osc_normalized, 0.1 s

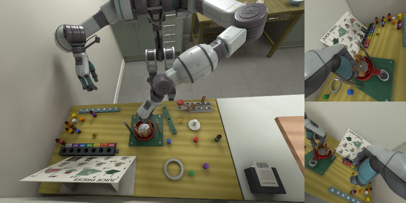R 539 -352 359, 2 0 -100, 100 0 2, 41, tips 21 27 153, 34 89 154, 9 88 155. L 684 -69 183, 0 0 -100, -70 72 0, 0, tips 21 -46 152, 25 -68 155, 9 -55 79. Base. Camera 1045 54 899, -55 -12 -82, -2 99 -13

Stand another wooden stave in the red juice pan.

[0.000, 0.000, 0.000, 0.000, 0.000, 0.000, 0.32, 0.000, 0.000, 0.000, 0.000, 0.000, 0.000, 0.000, 0.000, 0.000, 0.001, 0.002, -0.007, 0.000, 0.000, 0.000, 1.00, 0.000, 0.000, 0.000, 0.000, 0.000, 0.000, 0.000, 0.000, 0.000, 0.000, 0.000, 0.000]
